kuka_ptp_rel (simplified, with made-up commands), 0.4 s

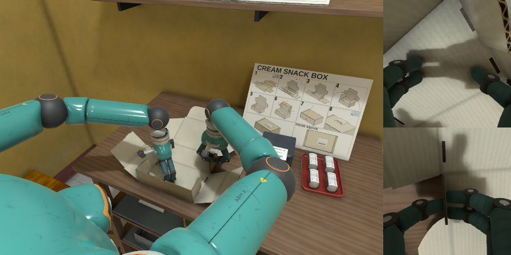R joints 78 34 -63 65 74 -78 -44, 592 -106 50, 12 10 -99, 1 99 10, 0, tips 0 -10 129, 12 5 131, -12 5 130. L joints 83 29 -79 73 82 -78 -71, 508 45 15, -1 0 -100, 67 75 -1, 66, tips 0 42 141, 12 -41 143, -12 -42 142. Torso joints 478. Base. Camera -14 -330 676, 72 36 -59, 42 -91 -4

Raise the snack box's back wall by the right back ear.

R: PTP_REL {A1 -3.84, A2 5.88, A3 -0.65, A4 16.42, A5 -6.45, A6 2.86, A7 9.46}
R: SET_index({index_x 0.0, index_y -1.4, index_z -0.9})
L: GRIP(65.2)
L: SET_middle({middle_x 0.0, middle_y 1.3, middle_z -0.8})
